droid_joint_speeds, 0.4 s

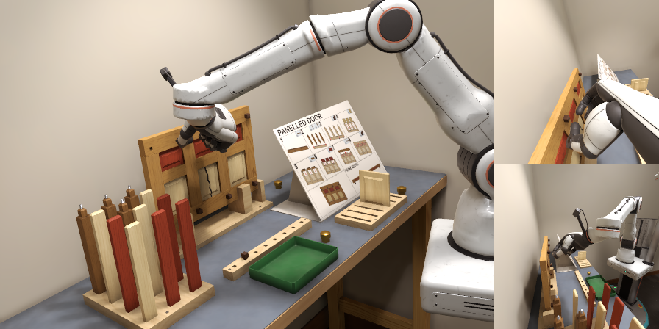R joints -19 28 83 -89 91 144, 768 -12 291, 71 -30 -64, -40 -92 -1, 9, tips 24 45 155, 25 89 157, 9 62 105, -14 58 94, -31 56 84. Torso joints 471. Base. Camera 99 1050 610, 42 -85 -30, -91 -41 -11

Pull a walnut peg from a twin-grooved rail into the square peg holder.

[0.04, 0.10, -0.15, 0.03, -0.03, -0.09, 0.96, 0.000, -0.001, 0.001, 0.001, -0.002, -0.003, 0.000, 0.000, 0.000, 0.000, -0.002, 0.001, 0.000, 0.000, 0.000, 0.000, 0.000, 0.000, 0.000]
